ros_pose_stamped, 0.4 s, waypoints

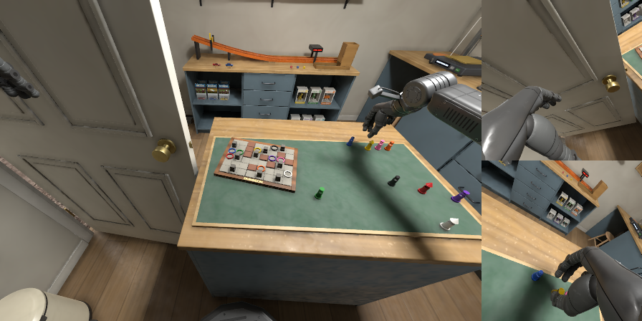R 588 -550 959, 0 1 -100, 92 -39 0, 24, tips 15 27 124, 23 65 125, 6 66 125, -10 40 66, -21 39 59. L 427 322 1190, 0 0 -100, -100 0 0, 96, tips 15 12 123, 21 -106 124, 4 -106 125, -13 -107 122, -28 -104 102. Base. Camera 121 -12 1331, 71 -10 -70, -13 -99 1
right_pose: {position: {x: 0.5884, y: -0.5500, z: 0.9585}, orientation: {x: -0.833, y: -0.553, z: -0.001, w: 0.003}}
right_gripper: {position: 0.0235}
right_thumb: {thumb_x: 0.0151, thumb_y: 0.0274, thumb_z: 0.1240}
right_index: {index_x: 0.0235, index_y: 0.0654, index_z: 0.1250}
right_middle: {middle_x: 0.0060, middle_y: 0.0664, middle_z: 0.1250}
right_ring: {ring_x: -0.0100, ring_y: 0.0399, ring_z: 0.0655}
right_little: {little_x: -0.0214, little_y: 0.0392, little_z: 0.0592}
left_pose: {position: {x: 0.4267, y: 0.3223, z: 1.1905}, orientation: {x: -0.707, y: 0.707, z: -0.001, w: 0.001}}
left_gripper: {position: 0.0960}
left_thumb: {thumb_x: 0.0151, thumb_y: 0.0120, thumb_z: 0.1231}
left_index: {index_x: 0.0211, index_y: -0.1056, index_z: 0.1242}
left_middle: {middle_x: 0.0040, middle_y: -0.1062, middle_z: 0.1253}
left_ring: {ring_x: -0.0126, ring_y: -0.1069, ring_z: 0.1215}
left_little: {little_x: -0.0282, little_y: -0.1044, little_z: 0.1022}
base: {forward: 0.0000, left: 0.0000, turn_left: 0.000}

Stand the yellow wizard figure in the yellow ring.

right_pose: {position: {x: 0.5864, y: -0.5915, z: 0.9321}, orientation: {x: -0.834, y: -0.552, z: -0.001, w: 0.001}}
right_gripper: {position: 0.0242}
right_thumb: {thumb_x: 0.0152, thumb_y: 0.0273, thumb_z: 0.1246}
right_index: {index_x: 0.0236, index_y: 0.0666, index_z: 0.1251}
right_middle: {middle_x: 0.0065, middle_y: 0.0662, middle_z: 0.1250}
right_ring: {ring_x: -0.0102, ring_y: 0.0399, ring_z: 0.0665}
right_little: {little_x: -0.0215, little_y: 0.0392, little_z: 0.0602}
left_pose: {position: {x: 0.4270, y: 0.3219, z: 1.1904}, orientation: {x: -0.707, y: 0.707, z: -0.001, w: 0.000}}
